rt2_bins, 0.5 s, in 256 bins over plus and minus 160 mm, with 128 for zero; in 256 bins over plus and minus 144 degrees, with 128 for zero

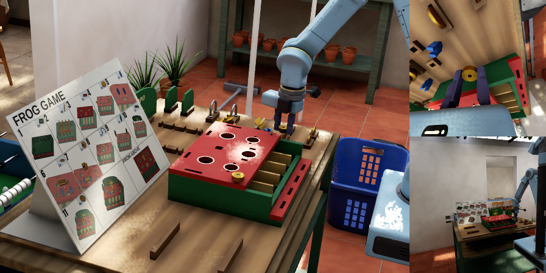R 439 -8 92, 0 0 -100, -96 28 0, 26. Camera 147 1438 730, 31 -85 -42, -93 -36 5

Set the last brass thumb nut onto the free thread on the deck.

0 136 145 149 128 128 158 255
